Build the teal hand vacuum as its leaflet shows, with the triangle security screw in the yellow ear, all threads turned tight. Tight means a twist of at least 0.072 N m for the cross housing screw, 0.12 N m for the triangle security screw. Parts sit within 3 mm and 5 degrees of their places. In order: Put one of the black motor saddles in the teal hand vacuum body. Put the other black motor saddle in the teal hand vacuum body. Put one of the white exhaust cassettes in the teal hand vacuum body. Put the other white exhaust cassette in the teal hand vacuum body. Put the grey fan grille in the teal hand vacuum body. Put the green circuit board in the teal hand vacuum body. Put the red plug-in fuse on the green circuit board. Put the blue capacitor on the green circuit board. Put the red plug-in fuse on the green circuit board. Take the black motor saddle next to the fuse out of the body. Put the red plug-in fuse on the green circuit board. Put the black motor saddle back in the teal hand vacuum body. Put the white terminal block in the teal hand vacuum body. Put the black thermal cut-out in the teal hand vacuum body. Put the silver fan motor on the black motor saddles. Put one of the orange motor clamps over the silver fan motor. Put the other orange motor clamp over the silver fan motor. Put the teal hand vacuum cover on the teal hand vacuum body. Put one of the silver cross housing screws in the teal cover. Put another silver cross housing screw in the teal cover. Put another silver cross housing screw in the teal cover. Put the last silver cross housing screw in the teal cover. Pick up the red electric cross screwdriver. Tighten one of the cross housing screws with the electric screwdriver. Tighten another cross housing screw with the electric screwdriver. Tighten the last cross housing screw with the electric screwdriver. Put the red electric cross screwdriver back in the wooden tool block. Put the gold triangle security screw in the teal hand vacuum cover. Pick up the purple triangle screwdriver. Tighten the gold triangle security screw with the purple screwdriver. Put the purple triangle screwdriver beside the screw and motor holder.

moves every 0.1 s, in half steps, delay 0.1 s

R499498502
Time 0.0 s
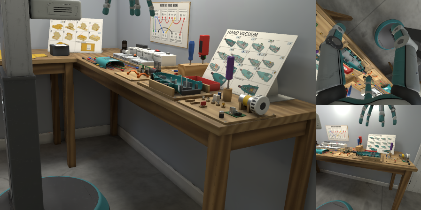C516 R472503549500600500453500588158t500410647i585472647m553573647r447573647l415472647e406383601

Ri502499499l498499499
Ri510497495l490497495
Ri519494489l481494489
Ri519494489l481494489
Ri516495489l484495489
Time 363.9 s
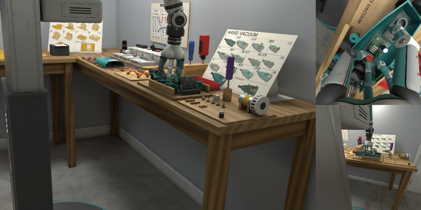C516 R516571608494600504597506522017t500484646i582473647m513515649r492511646l390464630e482416587

Rm500496498r499500500
hold
R499498497
Rt500499502m492498497
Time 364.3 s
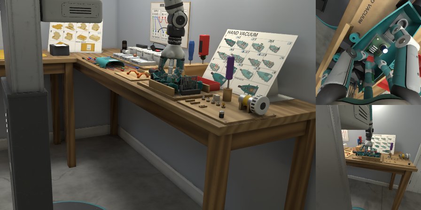C516 R516571608493600503597506522017t500486644i582473647m514515649r492511646l390464630e482416587

Rt500501502m491497497
Rt500502501m491497496
Rt500502501m493496496
Rm496494496
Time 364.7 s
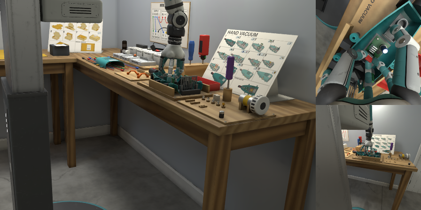C516 R516571608493600503597506522016t500484647i582473647m507516647r491511646l390464630e482416587

Rm499492497
hold
Rt500501498m503498501
Rt500499498m505498501
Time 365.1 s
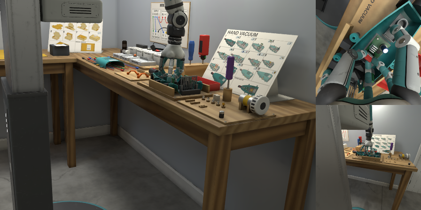C516 R516571608493600503597506522016t500482649i582473647m508514647r491511646l390464630e482416587

Rt500498499m505498501
Rt500500497m504497499
Rt500503497m500497498
Rt500507496m497499498
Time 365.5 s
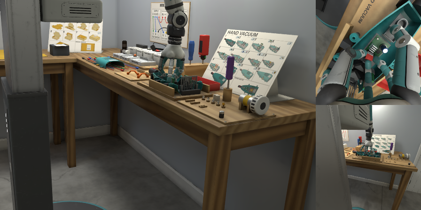C516 R516571608493600503597506522018t500481646i582473647m514512647r491511646l390464630e482416587

Rt500508498m493500498
R499496497t500505500m492499497
Rt500505500m492498497
R498494499t500504500
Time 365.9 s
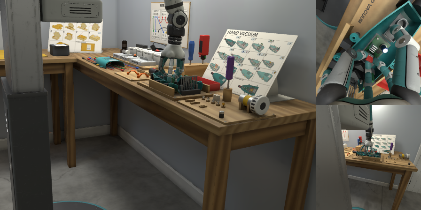C516 R516571608493600503597506522016t500485646i582473647m507516647r491511646l390464630e481416587

Rt500503501m499495499
hold
hold
hold
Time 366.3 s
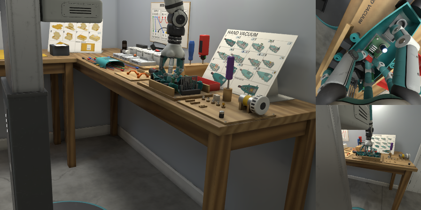C516 R516571609493600503597506522016t500484649i582473647m508516647r491511646l390464630e481415587

hold
R499498497501496503500
R498500499500492504500
R498500499497490505500
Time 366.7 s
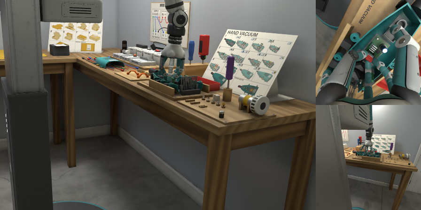C516 R516571609492600503597507525016t500484649i582473647m508516647r491511646l390464630e482416587

R497500498497492505500
R498498499498494503500
hold
R499498497500500500500
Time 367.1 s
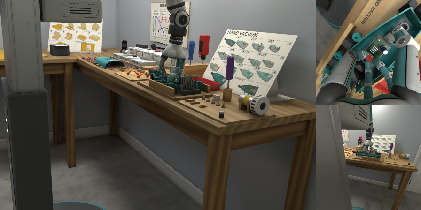C516 R515571609489599501595510529016t500484649i582473647m508516647r491511646l390464630e482417588

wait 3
R497500498
R497500498500502500500
R498502499
hold
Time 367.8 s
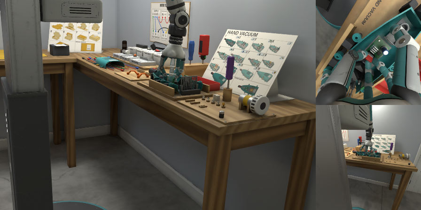C516 R515571609489599501595510528016t500484649i582473647m508516647r491511646l390464630e482417588

R499500497
R499500497
hold
hold
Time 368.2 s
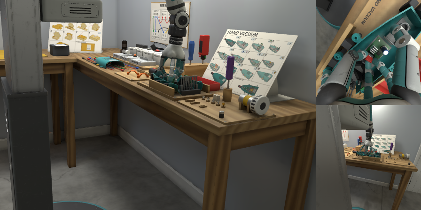C516 R515571609489599501595510528016t500485649i582473647m508516647r491511646l390464630e482417588

hold
hold
hold
R499498497500502500500
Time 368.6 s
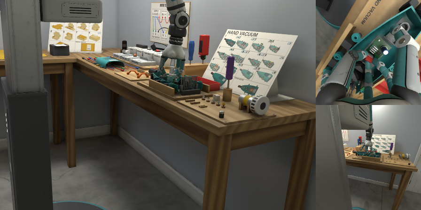C516 R515571609489599501595510528016t500485649i582473647m508516647r491511646l390464630e482417588

R499498497500504500500
R498498499500504500500
hold
R499500497
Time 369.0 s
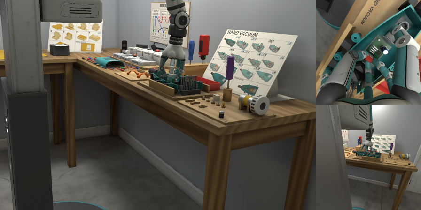C516 R515571609489599501596511526016t500485649i582473647m508516647r491511646l390464630e482417588

R499502497502500501500
hold
hold
hold
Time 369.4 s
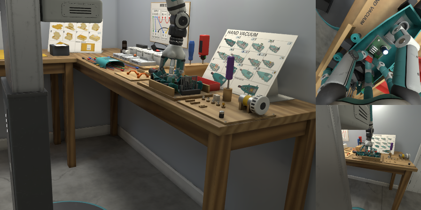C516 R515572609488599501596511526016t500485649i582473647m508516647r492511646l390464630e482418588

hold
hold
Rt500495500m507499500r500501501
hold
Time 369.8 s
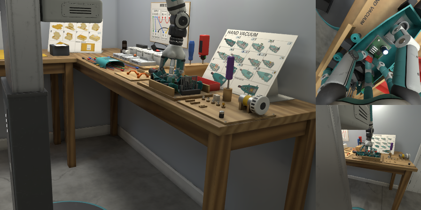C516 R515572609488599501596511526016t500484649i582473647m508516647r492511646l390464630e482418588

hold
Rt500495499m502499499r500502501
Rt500495499m498500499r499502501
Rt500497500
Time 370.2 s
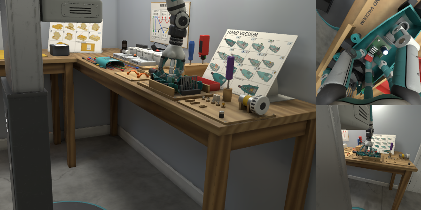C516 R515572609488599501596511526022t500477648i582473647m514514647r492512647l390464630e483418588

Rt500499500m497500500r498501501
Rm498500500r497501500
Rr496500500
hold
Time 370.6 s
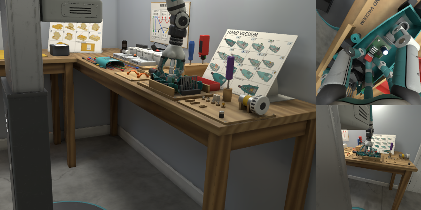C516 R515572609488599501596511526022t500476648i582473647m511515647r492512646l390464630e483418588

Rr496500500
Rr497500501
hold
Rr500500501
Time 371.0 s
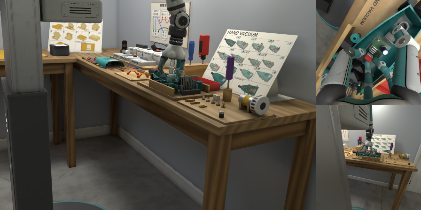C516 R515572609488599501596511526022t500477648i582473647m511515647r491511646l390464630e482418588

Rr502500501
Rr503500500
Rr503501500
Rt500501500r501501500
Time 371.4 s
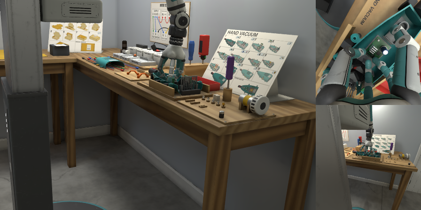C516 R515572609488599501596511526021t500477648i582473647m511515647r493511647l390464630e483418588

Rr499501500
R498496499r498500500
R498492499
R498486499t500501500
R498480499t500503499
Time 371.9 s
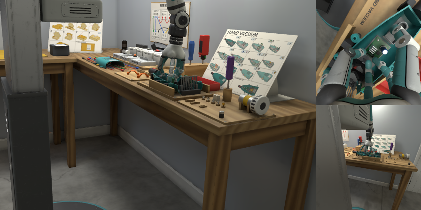C516 R515570609488599501596511526021t500478648i582473647m511515647r492511647l390464630e482417588

R498472499
R498464499t500503499
R502464492501502498500
R513470475500502496500
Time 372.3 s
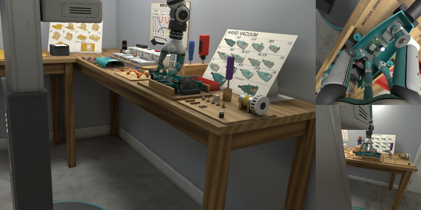C516 R515564609489599502596510525019t500481647i582473647m511515647r492511647l390464630e479412586

R521478459499504494500
R530486448496506491500
R531492446497506489500
R525494452499504490500
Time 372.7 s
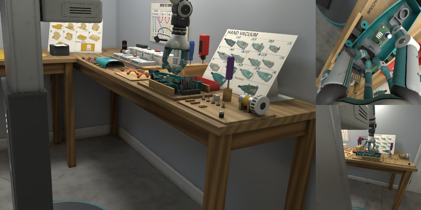C516 R521561599495600501598505522018t500481647i582473647m511515647r492511647l390464630e478409580

R520494460498504492500
R516494470499502494500
R510496480
R504498490498500499500
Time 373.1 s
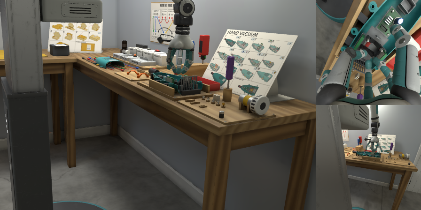C516 R525560592499600500598501520018t500481647i582473647m511515647r492511647l390464630e479408576

hold
hold
hold
hold
R500490500501490498500
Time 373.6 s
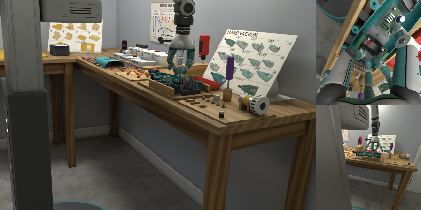C516 R525560592499600499598501520018t500481647i582473647m511515647r492511647l390464630e479408576

R501484503499480497500
R502484508498468499500
R502488513497458501500
R504490517496448500500
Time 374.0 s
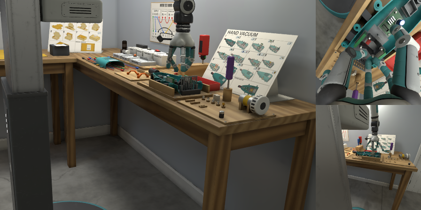C516 R526557594500600499593500538018t500481647i582473647m511515647r492511647l390464630e477406577

R505492519496440500500
R505496519496434500500
R503498518494432499500
R503498518494436499500
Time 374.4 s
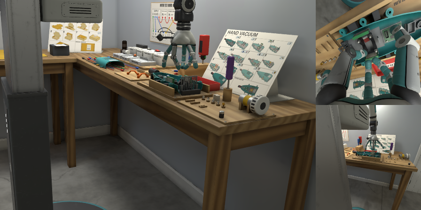C516 R527556598502600496566502575018t500481647i582473647m511515647r492511647l390464630e476407580

R505500519494440501500
R505502515496446502500
R503502514496454502500
R503504511496460500500
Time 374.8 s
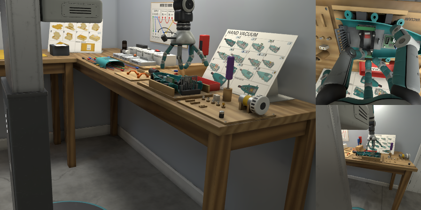C516 R528557602504600493527506596018t500481647i582473647m511515647r492511647l390464630e476408583

R502506508496466500500
R501508506497476501500
R501506503499482502500
hold
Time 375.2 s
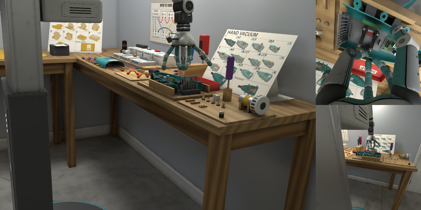C516 R529558604505599491505509600018t500481647i582473647m511515647r492511647l390464630e477410585

R498500499
R498500499500500500500
hold
R499498497i505498498r498503500
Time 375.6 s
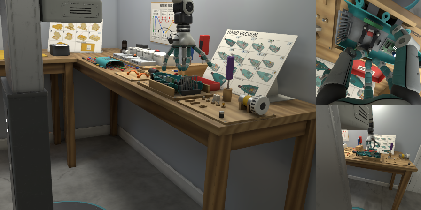C516 R529559604505599491502509600018t500481647i582473647m511515647r492511647l390464630e477410585

Ri508498497
Ri508498497r497504501
Ri508498496r495506503
Ri508497496r495506503
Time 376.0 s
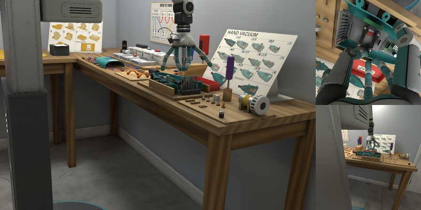C516 R529559604505599491502509600022t500481647i590471644m511515647r489515647l390464630e477410585

Ri507497496r495506503
Ri507497496r495507503
Ri507498496r496507502
Ri507498495r495507502
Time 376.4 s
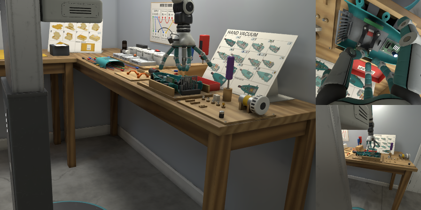C516 R529559604505599491502509600028t500481647i598468639m511515647r483523651l390464630e477410585

Ri507498495r495507502
Ri507498495r495507502
Ri507498495r495507502
Ri506498495r495507501
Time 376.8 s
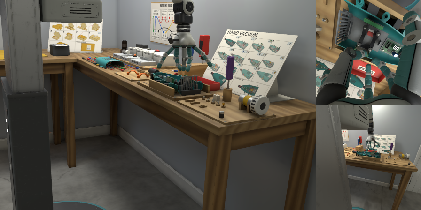C516 R529559604505599491502509600034t500481647i606465634m511515647r478531653l390464630e477410585

Ri505498496r495507501
Rr495507501
Rr495507501
Rr495507500
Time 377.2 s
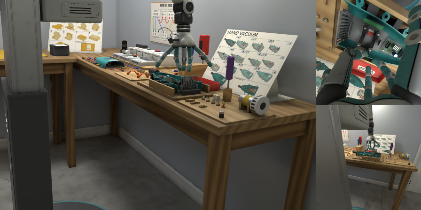C516 R529559604505599491502509600041t500481647i611464629m511515647r472539654l390464630e477410585

Rr495507500
Rr495507500
Rr495507500
Rr495507500
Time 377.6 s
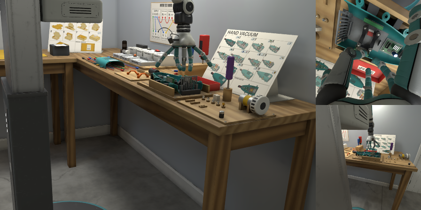C516 R529559604505599491502509600047t500481647i612463629m511515647r466546655l390464630e477410585

Rr495507499
Rr495507499
Rr495507499
Rr495507499
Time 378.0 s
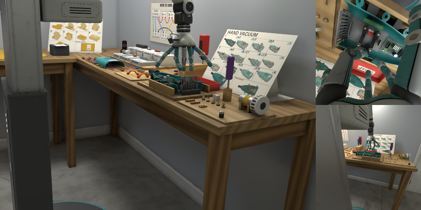C516 R529559604505599491502509600054t500481647i612463629m511515647r460554654l390464630e477410585

Rr495507498
Rr495507498
Rr495507498
Rr495507498
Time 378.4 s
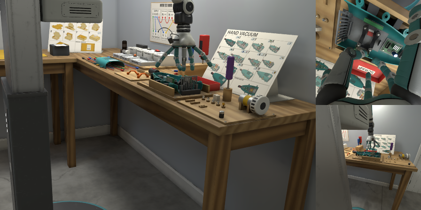C516 R529559604505599491502509600060t500481647i612463629m511515647r455562652l390464630e477410585

Rr495507497
Rr496506497
Rr496506497
Rr495506497
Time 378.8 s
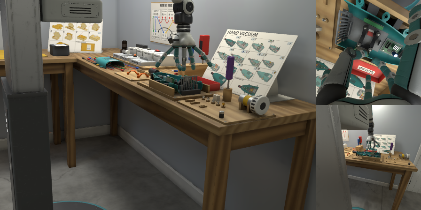C516 R529559604505599491502509600066t500481647i612463629m511515647r450569649l390464630e477410585

Rr495507497
Rr496506497
Rr497504497
Rr498503498
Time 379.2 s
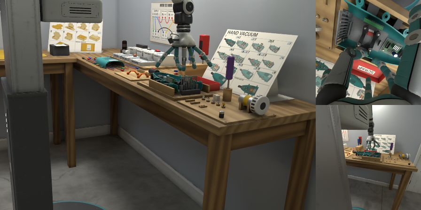C516 R529559604505599491502509600072t500481647i612463629m511515647r445576646l390464630e477410585

Rr497503498
Rr496505497
hold
hold
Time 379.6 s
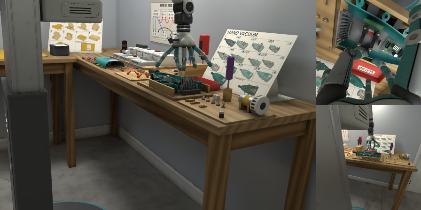C516 R529559604505599491502509600076t500481647i612463629m511515647r441581643l390464630e477410585

Rr499502498
Rr499502498
Rr499502498
Rr497504497
Rr497504497
Rr497504496
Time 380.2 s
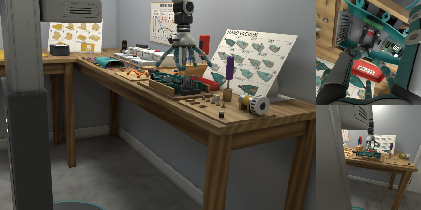C516 R529559604505599491502509600078t500481647i612463629m511515647r439584640l390464630e477410585

Rr498503497
Rr498503497
Rr496505496
Rr496505495
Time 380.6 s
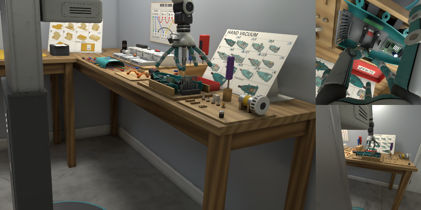C516 R529559604505599491502509600081t500481647i612463629m511515647r436588636l390464630e477410585

Rr497504496
hold
Rr498504496
R498502496r498503497
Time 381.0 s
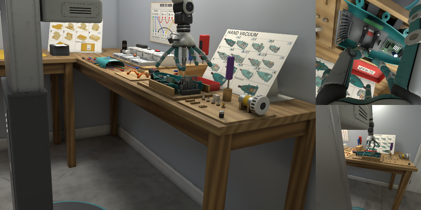C516 R529559604505599491502509600086t500481647i612463629m511515647r433593632l390464630e477410585

R498516496
R499526494
R499530497
R501528498
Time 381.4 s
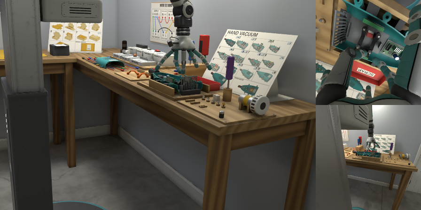C516 R529564604505599491502509600087t500481647i612463629m511515647r431595630l390464630e480413586

R499524497
R499520497
R498518499
R498514499
